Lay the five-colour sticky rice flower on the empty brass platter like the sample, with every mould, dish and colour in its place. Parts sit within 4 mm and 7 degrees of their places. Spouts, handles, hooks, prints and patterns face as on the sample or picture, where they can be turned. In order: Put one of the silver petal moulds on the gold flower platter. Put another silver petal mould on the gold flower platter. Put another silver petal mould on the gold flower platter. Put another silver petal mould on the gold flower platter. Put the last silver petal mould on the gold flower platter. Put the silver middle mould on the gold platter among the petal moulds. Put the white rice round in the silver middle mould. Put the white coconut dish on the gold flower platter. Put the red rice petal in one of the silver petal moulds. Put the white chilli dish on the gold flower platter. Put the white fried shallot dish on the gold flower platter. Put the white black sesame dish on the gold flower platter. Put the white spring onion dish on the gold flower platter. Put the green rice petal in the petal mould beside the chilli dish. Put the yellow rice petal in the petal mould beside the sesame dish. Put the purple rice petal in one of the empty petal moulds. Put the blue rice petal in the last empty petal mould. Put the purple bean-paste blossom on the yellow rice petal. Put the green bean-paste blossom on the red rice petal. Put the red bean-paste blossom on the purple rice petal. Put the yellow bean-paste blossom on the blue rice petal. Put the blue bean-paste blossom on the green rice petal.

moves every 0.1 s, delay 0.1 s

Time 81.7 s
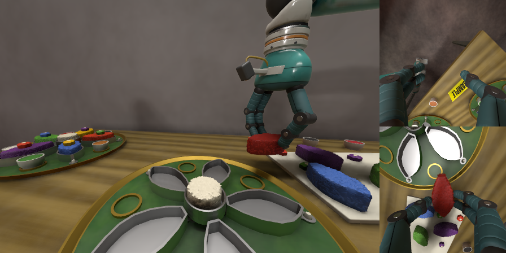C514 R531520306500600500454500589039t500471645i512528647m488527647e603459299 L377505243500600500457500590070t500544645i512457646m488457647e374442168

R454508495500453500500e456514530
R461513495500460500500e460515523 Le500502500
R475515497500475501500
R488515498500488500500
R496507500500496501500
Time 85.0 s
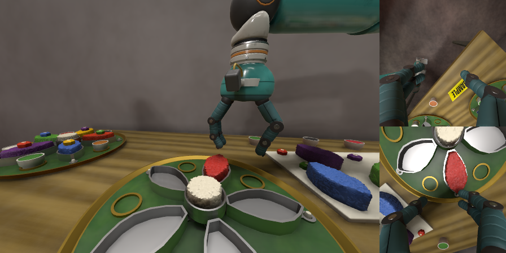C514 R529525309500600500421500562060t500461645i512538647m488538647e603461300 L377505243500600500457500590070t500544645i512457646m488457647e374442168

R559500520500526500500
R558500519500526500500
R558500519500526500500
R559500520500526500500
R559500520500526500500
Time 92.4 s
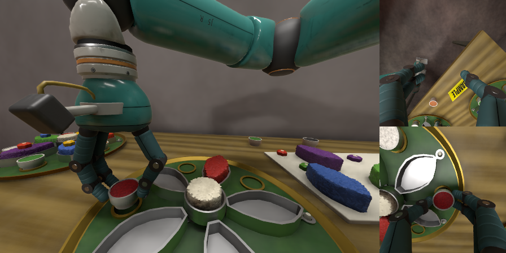C514 R473535286500600500400500507034t500474645i512525647m488525647e542479314 L377505243500600500457500590070t500544645i512457646m488457647e374442168

R500506500
R500504500
R500502500
hold
hold
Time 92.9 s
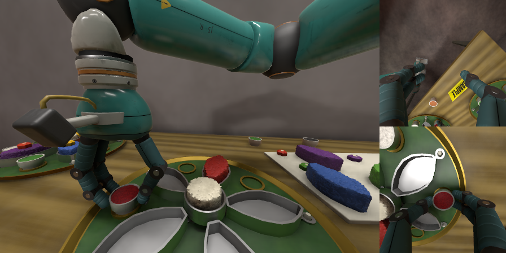C514 R473536286500600500400500507034t500474645i512525647m488525647e542480314 L377505243500600500457500590070t500544645i512457646m488457647e374442168

hold
R500501500t500504499i500497499m500496499
R500502500t500501500i500499500m500499500
Rt500498500i500502500m500502500
Rt500497500i500503500m500503500
R500500499t500496500i500504500m500504500
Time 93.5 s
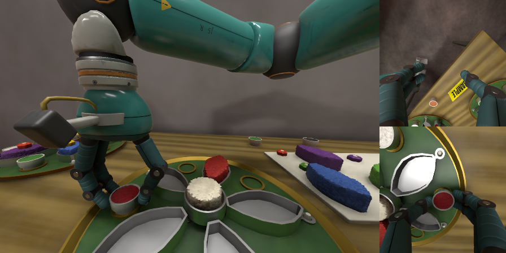C514 R473537286500600500400500507038t500472646i512527647m488527647e542480314 L377505243500600500457500590070t500544645i512457646m488457647e374442168

R500497499t500492500i500508500m500508500
R499491499500501500500t500490500i500510500m500510500
R497486498500503500500
R488481492500511500500
R476478485500520499500
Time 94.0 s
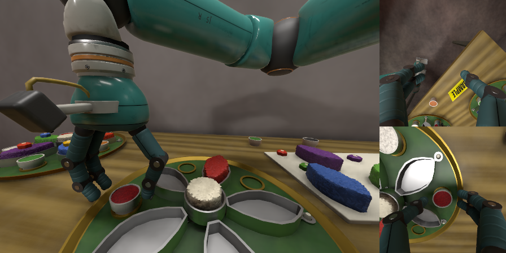C514 R471531284500600500401500515058t500462645i512537647m488537647e539477314 L377505243500600500457500590070t500544645i512457646m488457647e374442168

R463482476500531500500
R454490469499539500500i500501500
R450496467499543500500
R450500467500543500500
R456505470500539500500
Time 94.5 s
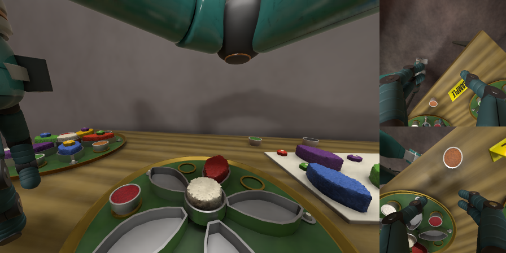C514 R447526268501600500433501574060t500461645i512538647m488538647e512474304 L377505243500600500457500590070t500544645i512457646m488457647e374442168

R464508476500532501500
R476509485500521501500
R488509492500511501500
R496506497
R499503500
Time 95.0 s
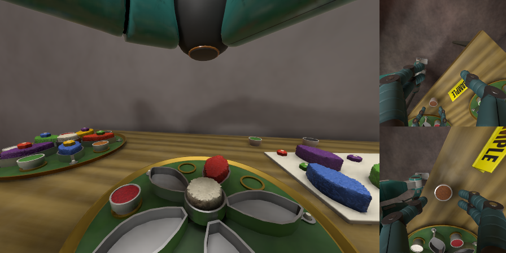C514 R436530261500600500462500593060t500461645i512538647m488538647e502476296 L377505243500600500457500590070t500544645i512457646m488457647e374442168

R500501500500500500500
hold
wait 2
R498504500t500505500i500495500m500495500
R497508500
R498511499t500505500i500495500m500495500
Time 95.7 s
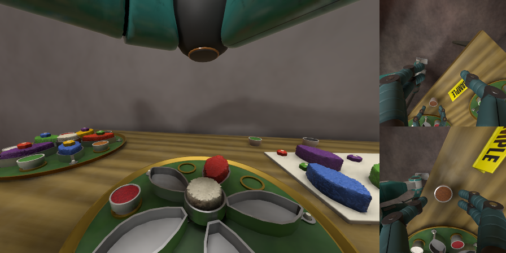C514 R436532261500600500462500593056t500463646i512536647m488536647e501477296 L377505243500600500457500590070t500544645i512457646m488457647e374442168

R499512500t500505500i500495500m500495500
R500511500t500505500i500495500m500495500
R500508500t500505500i500495500m500495500
R500504500t500505500i500495500m500495500
R500502500t500505500i500495500m500495500
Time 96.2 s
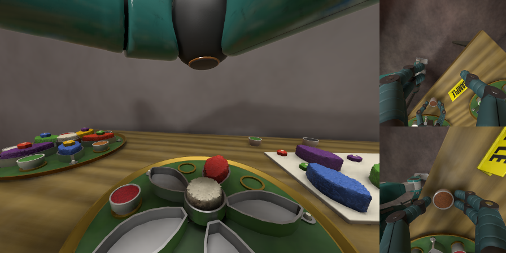C514 R435537261500600500462500593042t500470646i512529647m488529647e501479295 L377505243500600500457500590070t500544645i512457646m488457647e374442168

Rt500505500i500495500m500495500
Rt500501500i500495500m500498500
R500498500i500495500m500499500
R500496501t500503499i500498499m500497499
R500491501500501500500t500508498i500497499m500495499
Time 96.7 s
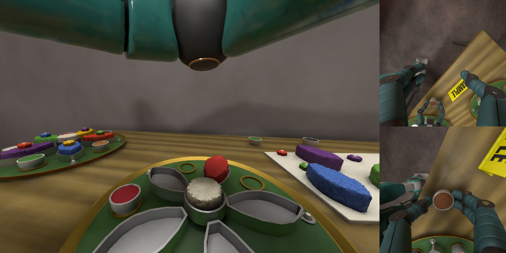C514 R435537261500600500462500593036t500472646i512524647m488527647e501479295 L377505243500600500457500590070t500544645i512457646m488457647e374442168

R503484501t500509498m500494499
R511473504500505500500i500496499
R523466509500510500500
R539470516500517500500m500493498
R552481522500523500500i500495499e546488530
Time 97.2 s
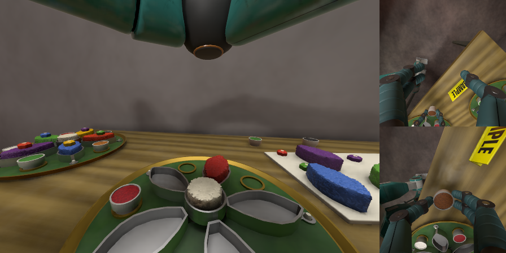C514 R442524264500600500473500596035t500474646i512525647m488527647e509472302 L377505243500600500457500590070t500544645i512457646m488457647e374442168

R559491525500526500500t500508498i500494499m500492498e555487530
R562497526500527499500t500509497i500493498e560492526
R562500525500527499500e563499521
R562501525500527499500i500494498e568501516
R562502525500527499500m500492498
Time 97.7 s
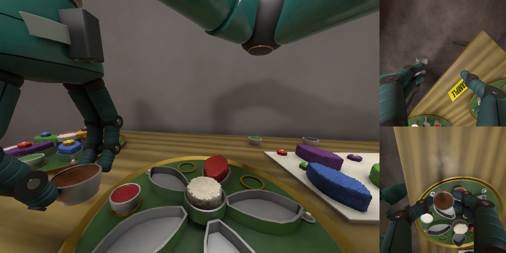C514 R474520277499600500520500598034t500474645i512524647m488526647e542469315 L377505243500600500457500590070t500544645i512457646m488457647e374442168

R562501526500527499500
R561501525500527499500
R561501525500527500500
R560504525500527500500
R558508524500526499500
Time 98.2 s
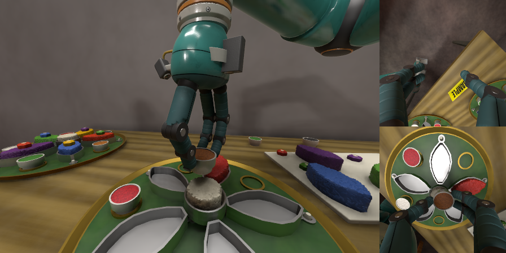C514 R507521290499600500565501576034t500474645i512524646m488526647e583468311 L377505243500600500457500590070t500544645i512457646m488457647e374442168

R548518520500521499500
R536527515500516499500
R520526509500509500500
R508519504500503500500
R501510501
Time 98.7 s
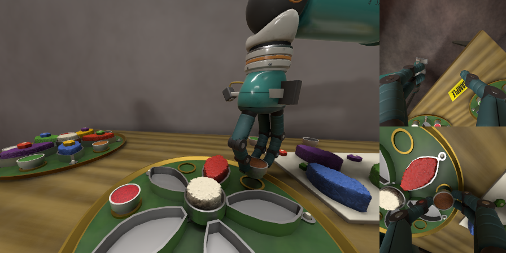C514 R527532298500600500585500553034t500474645i512524646m488526647e601471301 L377505243500600500457500590070t500544645i512457646m488457647e374442168

hold
R500501500
hold
hold
hold
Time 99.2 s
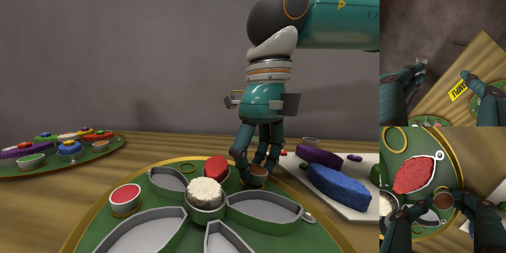C514 R527534299500600500585500553034t500474645i512524646m488526647e601471301 L377505243500600500457500590070t500544645i512457646m488457647e374442168

R499501500500501500500
R499503500
R499505500
R500505500
R500504499
hold
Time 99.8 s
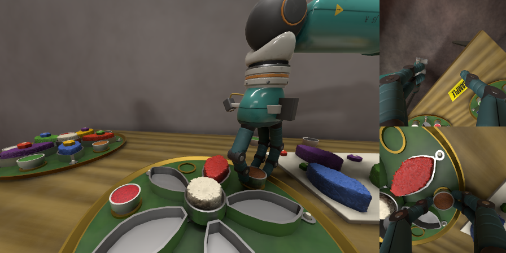C514 R526535299500600500585500552034t500474645i512524646m488526647e601473301 L377505243500600500457500590070t500544645i512457646m488457647e374442168

R500501500
hold
hold
R500501499t500507499i500496499m500494499
R500502499t500502500i500498500m500498500
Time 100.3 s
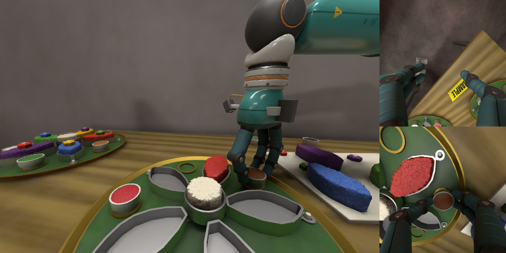C514 R526536299500600500585500552034t500474645i512524646m488526647e601473301 L377505243500600500457500590070t500544645i512457646m488457647e374442168

Rt500499500i500501500m500501500
Rt500498500i500502500m500502500
R501500500t500497500i500503500m500503500
R501497500t500496500i500504500m500504500
R501491500t500489500i500512500m500511500
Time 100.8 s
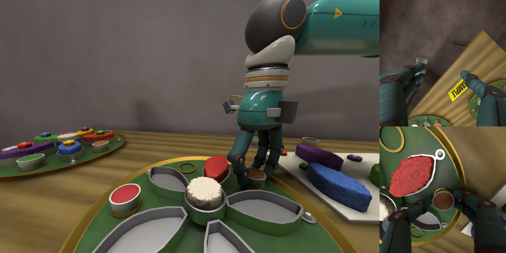C514 R527536298500600500585500553039t500471646i512527647m488528647e601473301 L377505243500600500457500590070t500544645i512457646m488457647e374442168

R503485502
R514480510i500508500m500507500
R528478519500499500500
R542483528
R550491533500498500500i500501500
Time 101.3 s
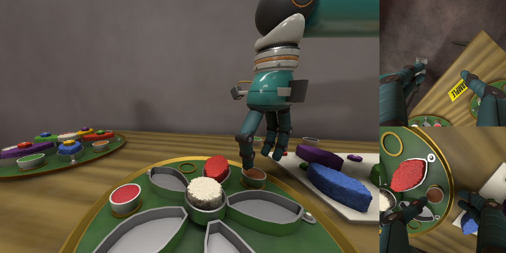C514 R535527304500600500585500553059t500461646i512537647m488538647e611464293 L377505243500600500457500590070t500544645i512457646m488457647e374442168

R553497536500498500500
R553499536500498500500
R553500536500498500500
R554500536500498500500
R554500537500498500500
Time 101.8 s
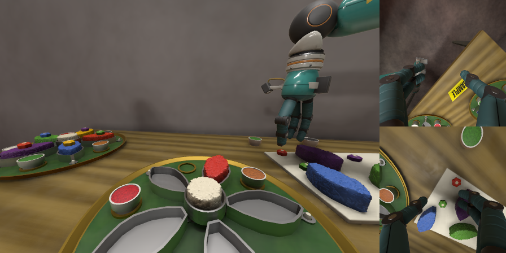C514 R564525323499600500583501556060t500461646i512538647m488538647e622455277 L377505243500600500457500590070t500544645i512457646m488457647e374442168

R553500537500497499500
R553501536501497499500
R552501536501498500500
R548504533501498500500
R540507528e496507509
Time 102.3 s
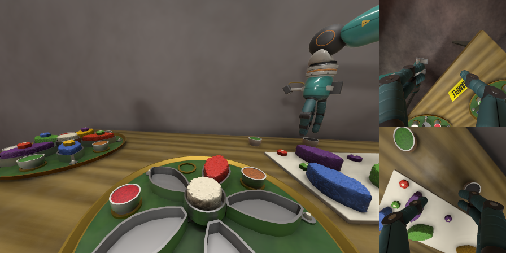C514 R593526343499600500581501559060t500461646i512538647m488538647e623456276 L377505243500600500457500590070t500544645i512457646m488457647e374442168

R527510518e496504508
R513509510e498505505
R505507504e499504503
hold
hold
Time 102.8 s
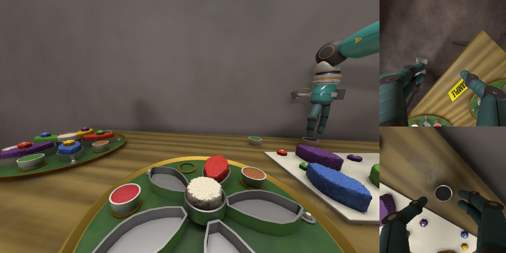C514 R603530350500600500580500560060t500461646i512538647m488538647e622458279 L377505243500600500457500590070t500544645i512457646m488457647e374443168

hold
hold
R499505500t500504500i500496500m500496500
R499509500t500505500i500495500m500495500
R499513500t500505500m500495500
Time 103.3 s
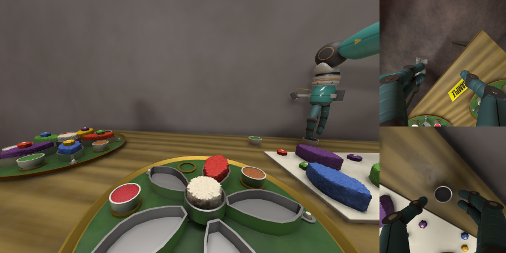C514 R603532350500600500580500560055t500463646i512536647m488536647e622458279 L377505243500600500457500590070t500544645i512457646m488457647e374442168

R500514501t500505500i500495500m500495500
R500512500t500505500i500495500m500494500
R500509500t500505500i500495500m500494500
R500505500t500505500i500495500m500494500
Rt500505500i500495500m500494500
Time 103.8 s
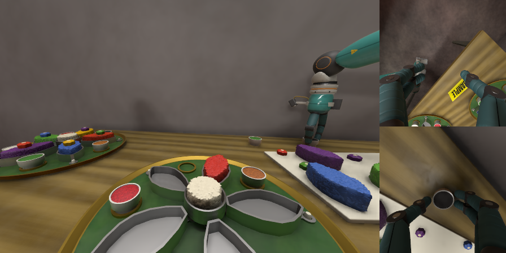C514 R603537350500600500580500560041t500470646i512529647m488528647e621460280 L377505243500600500457500590070t500544645i512457646m488457647e374442168

Rt500505500i500495500m500494500
Rt500502500i500495500m500494500
R500499500t500500499i500495500m500499499
R500497500t500504499i500498500m500497499
R499491500500499500500t500509498i500497499m500495498
R496484499t500512497i500495498m500493498
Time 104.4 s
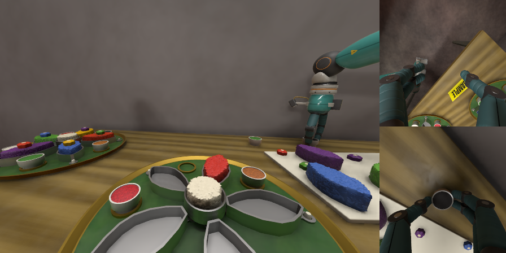C514 R603536350500600500580500560036t500472646i512525647m488525647e622460279 L377505243500600500457500590070t500544645i512457646m488457647e374442168

R487474495500496500500m500492498
R476468490500492500500i500493498
R461472485500487500500m500491498
R447483481499483500500
R440493479499481500500
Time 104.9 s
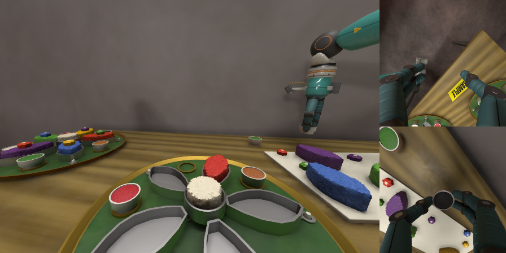C514 R589523345500600500570500571034t500474645i512525647m488525647e621456279 L377505243500600500457500590070t500544645i512457646m488457647e374442168

R439498478500481500500
R439500477500481500500e488506518
R439500477500481500500
R439500478500481500500
R439501478499481500500
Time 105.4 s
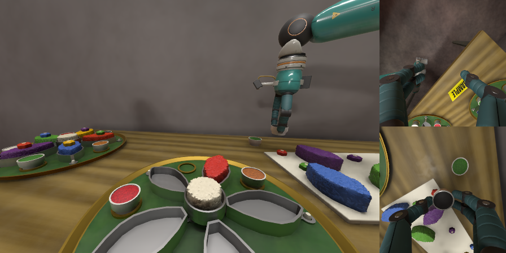C514 R556522333500600500541499591034t500474645i512525647m488525647e614461289 L377505243500600500457500590070t500544645i512457646m488457647e373442168

R439500479499480500500
R438500478500480500500
R438500478500481501500e456512532
R439500478500481501500e451510530
R439502479500481500500e448510527
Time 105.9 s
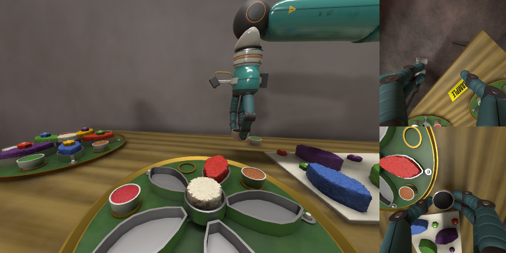C514 R523522321500600500506500600034t500474645i512525647m488525647e592469307 L377505243500600500457500590070t500544645i512457646m488457647e374443168

R441506479500481500500
R450515482500484501500
R461524486500488501500
R478523492
R491518497500497500500
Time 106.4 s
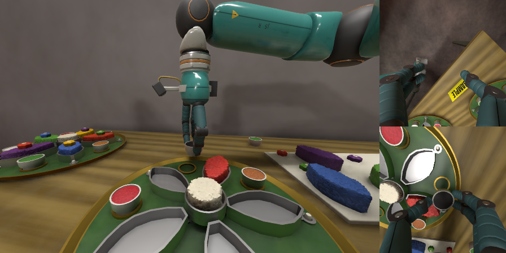C514 R496530312500600500477500597034t500474645i512525647m488525647e570477314 L377505243500600500457500590070t500544645i512457646m488457647e374442168

R498510500
R500504500500500501500
hold
hold
hold
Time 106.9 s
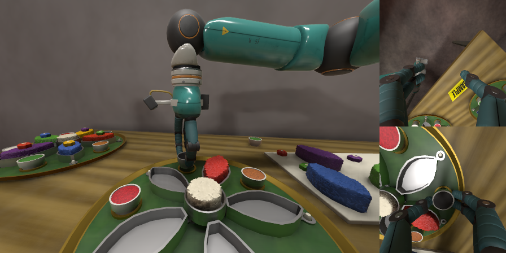C514 R495534311500600500476500597034t500474645i512525647m488525647e570478314 L377505243500600500457500590070t500544645i512457646m488457647e374442168

R501502500
R501504500
R501506501
R500506501
R500504500
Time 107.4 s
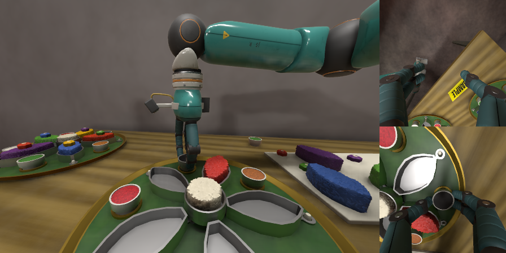C514 R496536312500600500476500597034t500474645i512525647m488525647e570479314 L377505243500600500457500590070t500544645i512457646m488457647e374442168

R500502500500501500500
R500501500
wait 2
R500501500t500505499i500496499m500496499
R500502500t500501500i500500501m500499500
Rt500498500i500502500m500502500
R500501500t500497500i500503500m500503500
